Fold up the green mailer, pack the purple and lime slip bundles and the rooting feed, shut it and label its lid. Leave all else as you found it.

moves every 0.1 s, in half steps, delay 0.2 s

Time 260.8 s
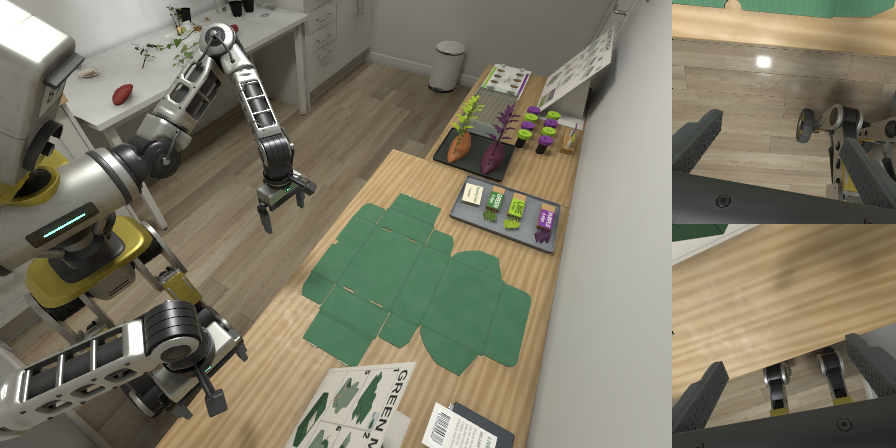C549 R453661296500600500437500422110e386616271 L472670404500600500437500422110e439583460

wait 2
L500500500500498500500
L500500500498496501500e499512510
L498500499495494503500e497522518
L498502499495492503500e498528520
L496502499495490505500e498532522
L495502495492490506500e499540525
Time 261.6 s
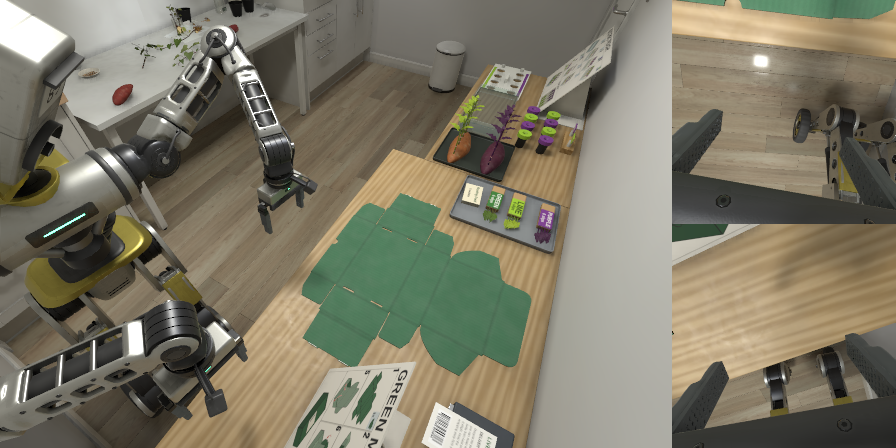C549 R453661296500600500437500422110e386616271 L471670404499600498440498420110e438587463

L494504490490490506500e502548523
L494506486490488507500e507556521
L493506481491490510500e512560518
L491504474491494510500e515562513
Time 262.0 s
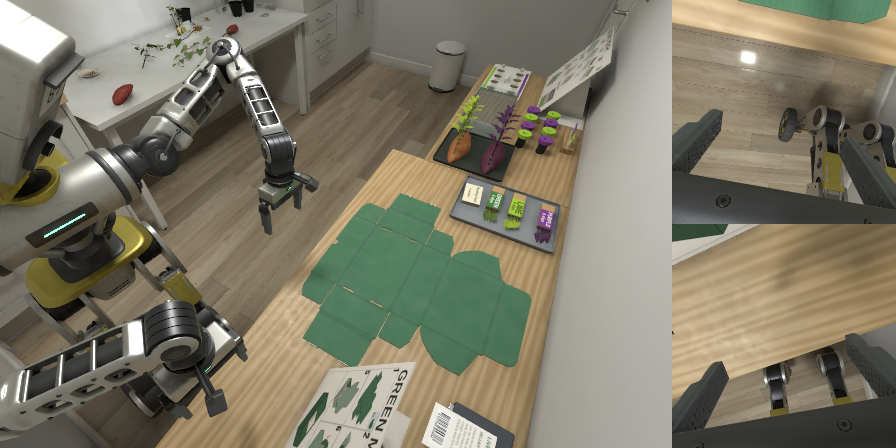C549 R453661296500600500437500422110e386616271 L470670402495599491447490416110e438597468

L490504468491496508500e522566502
L490502462493498509500e528564496
L491498458496500507500e532558488
L492494456498502506500e540554478
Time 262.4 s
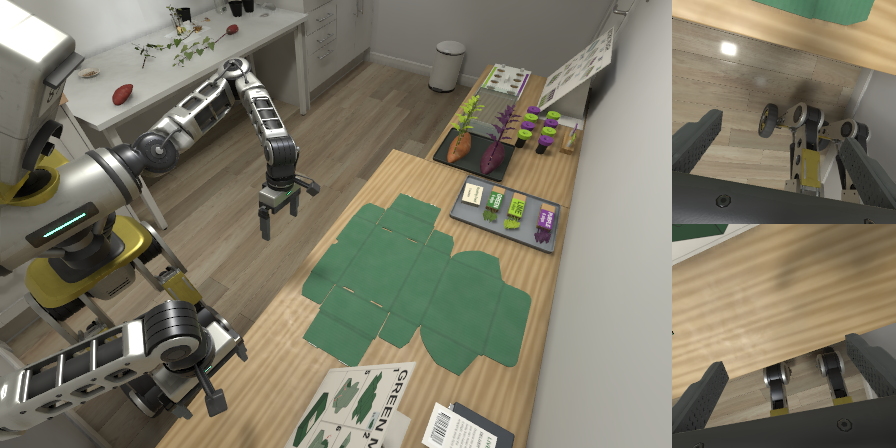C549 R453661296500600500437500422110e386616271 L468671395488598483452480414110e443611469

L490490454499506504500e542548470
L492486454501508502500e541540464
L494482455504508501500
L496480457505510497500e544526454
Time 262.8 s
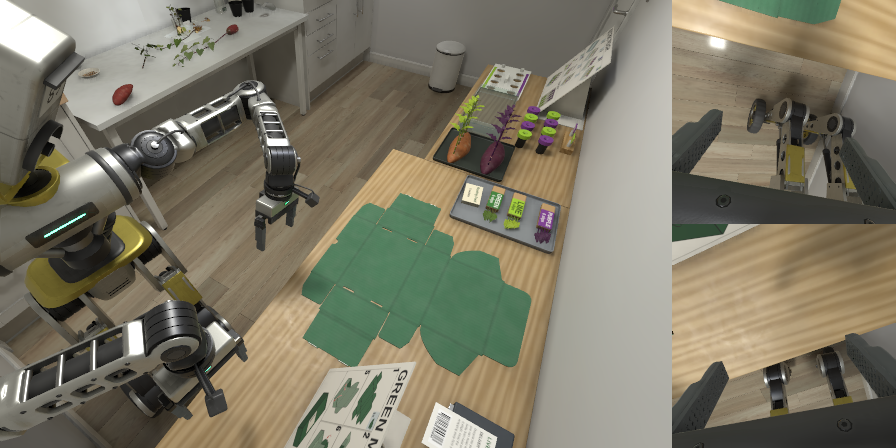C549 R453661296500600500437500422110e386616271 L466669385484597483450478416110e452622462

L496478462506510493500e540502455
L497474466509510490500e538490455
L500474471509508490500e533488455
L501474473510506488500e529486458
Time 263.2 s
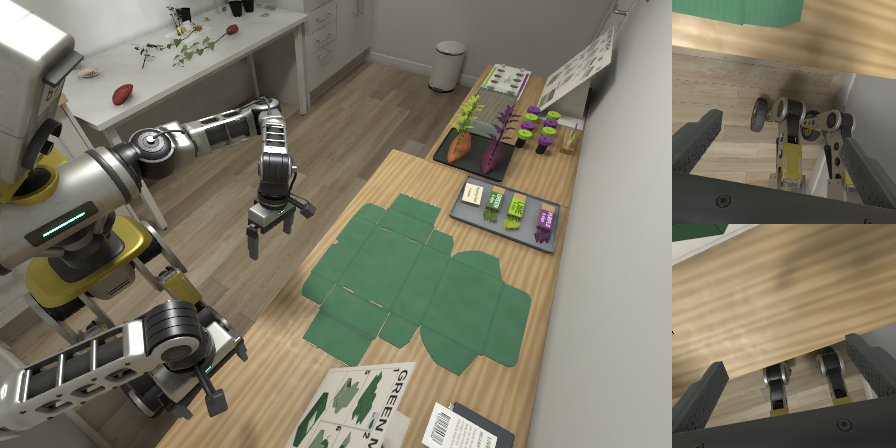C549 R453661296500600500437500422110e386616271 L466665377486598488444483419110e461624452

Re498496499 L502474478508506488500e524484461
L501478484507506490500e516486467
L501480488507504491500e512484472
L503484490506502493500e510484478
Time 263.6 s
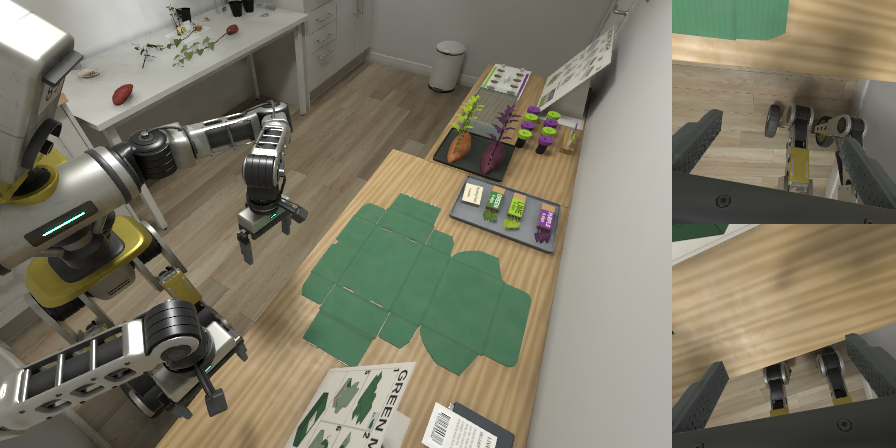C549 R453661296500600500437500422110e386616271 L466659372496600497438495421110e467621443

L502490494504500495500
L501496496501500496500
hold
hold
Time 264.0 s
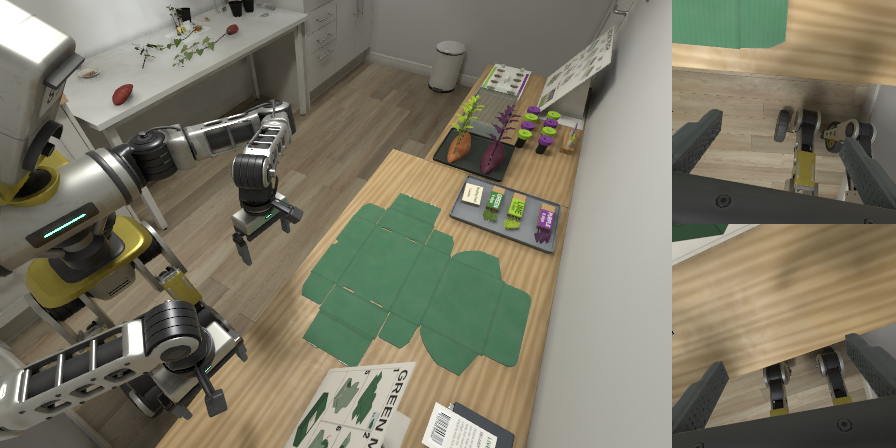C549 R453661296500600500437500422110e386616271 L466656370500600500438500422110e468619440

R500494500
R500458500
R500420500
R500402500
